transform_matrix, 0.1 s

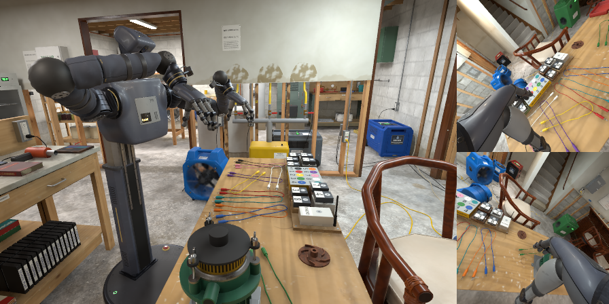R 488 -145 379, 0 0 -100, 100 0 0, 96, tips 15 -12 123, 21 106 124, 4 106 125, -13 107 122, -28 104 102. L 424 282 321, 0 0 -100, -100 0 0, 96, tips 15 12 123, 21 -106 124, 4 -106 125, -13 -107 122, -28 -104 102. Base. Camera 961 -809 532, -46 84 -30, 88 47 -3
right matrix: 0.000 1.000 0.000 0.488 1.000 0.000 0.000 -0.145 0.000 0.000 -1.000 0.379; gripper: 0.096; thumb: 0.015 -0.012 0.123; index: 0.021 0.106 0.124; middle: 0.004 0.106 0.125; ring: -0.013 0.107 0.122; little: -0.028 0.104 0.102
left matrix: 0.000 -1.000 -0.001 0.424 -1.000 0.000 0.000 0.282 0.000 0.001 -1.000 0.321; gripper: 0.096; thumb: 0.015 0.012 0.123; index: 0.021 -0.106 0.124; middle: 0.004 -0.106 0.125; ring: -0.013 -0.107 0.122; little: -0.028 -0.104 0.102
base: 0.000 0.000 0.000

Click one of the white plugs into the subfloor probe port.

left middle: 0.004 -0.104 0.125
